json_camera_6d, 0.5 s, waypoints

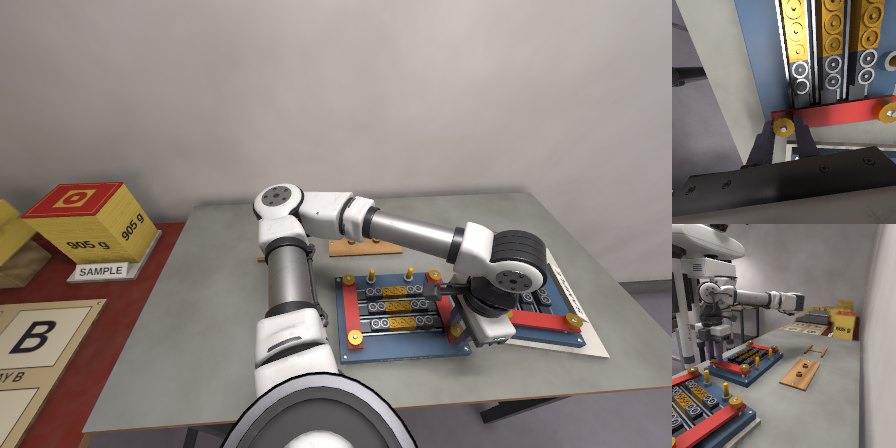R 238 207 494, 1 71 71, -13 -70 70, 27. Base. Camera 551, 0 -70 -71
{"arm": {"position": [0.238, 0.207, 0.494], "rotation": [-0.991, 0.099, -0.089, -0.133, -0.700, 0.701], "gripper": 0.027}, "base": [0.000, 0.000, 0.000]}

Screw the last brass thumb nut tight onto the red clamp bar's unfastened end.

{"arm": {"position": [0.237, 0.206, 0.495], "rotation": [-0.990, 0.102, -0.092, -0.138, -0.701, 0.700], "gripper": 0.042}, "base": [0.000, 0.000, 0.000]}
